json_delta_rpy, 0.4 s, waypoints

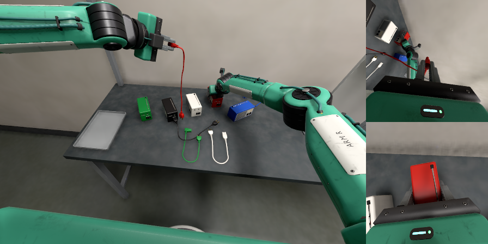R 901 -102 42, 58 14 -80, 25 -97 1, 60. L 648 107 421, 75 -52 -42, 36 -22 91, 12. Camera 135 10 611, 67 7 -74, 11 -99 0

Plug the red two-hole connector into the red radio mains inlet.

{"right": {"position": {"x": 0.8, "y": 0.7, "z": 0.2}, "rotation": {"roll": 0.1, "pitch": 0.0, "yaw": -0.1}, "grip": 0.45}, "left": {"position": {"x": 0.0, "y": 0.2, "z": 0.0}, "rotation": {"roll": 0.2, "pitch": 0.2, "yaw": 0.0}, "grip": 0.00}}
